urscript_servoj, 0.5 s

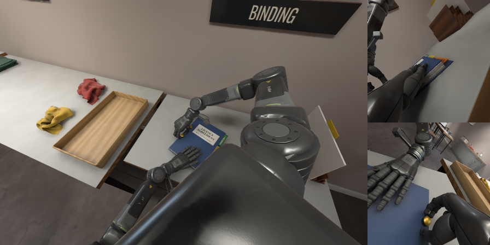R joints 64 70 -103 97 120 -37 -79, 343 -300 816, 0 0 -100, 18 98 0, 29, tips 15 25 124, 24 69 125, 7 69 125, -10 40 66, -22 39 60. L joints 18 3 -72 76 -106 30 116, 208 -227 742, -3 -45 -89, 7 89 -45, 28, tips 51 -105 74, 27 -144 97, 5 -153 102, -17 -145 97, -40 -123 85. Torso joints 371. Base. Head -41 53. Camera 45 -49 1455, 45 -39 -80, -65 -76 0
servoj([1.1137, 1.2161, -1.7900, 1.6974, 2.0899, -0.6408, -1.3870]) # right
rq_move(177) # right
set_thumb([0.015, 0.025, 0.124]) # right
set_index([0.024, 0.069, 0.125]) # right
set_middle([0.007, 0.069, 0.125]) # right
set_ring([-0.010, 0.040, 0.066]) # right
set_little([-0.022, 0.039, 0.060]) # right
servoj([0.3169, 0.0541, -1.2511, 1.3242, -1.8559, 0.5192, 2.0186]) # left
rq_move(179) # left
set_thumb([0.051, -0.105, 0.074]) # left
set_index([0.027, -0.144, 0.097]) # left
set_middle([0.005, -0.153, 0.102]) # left
set_ring([-0.017, -0.145, 0.097]) # left
set_little([-0.040, -0.123, 0.085]) # left
set_torso([0.371])
set_base([0.000, 0.000, 0.0000])
set_head([-0.7138, 0.9233])

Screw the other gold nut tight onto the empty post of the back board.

servoj([1.1081, 1.1990, -1.7699, 1.6678, 2.1197, -0.7018, -1.4624]) # right
rq_move(180) # right
set_thumb([0.015, 0.027, 0.124]) # right
set_index([0.024, 0.067, 0.125]) # right
set_middle([0.007, 0.066, 0.125]) # right
servoj([0.3295, 0.0396, -1.2746, 1.2816, -1.9578, 0.5434, 2.1077]) # left
rq_move(219) # left
set_thumb([0.050, -0.104, 0.076]) # left
set_index([0.027, -0.132, 0.108]) # left
set_middle([0.004, -0.138, 0.116]) # left
set_ring([-0.017, -0.139, 0.103]) # left
set_base([0.000, 0.000, 0.0001])
set_head([-0.7113, 0.9231])
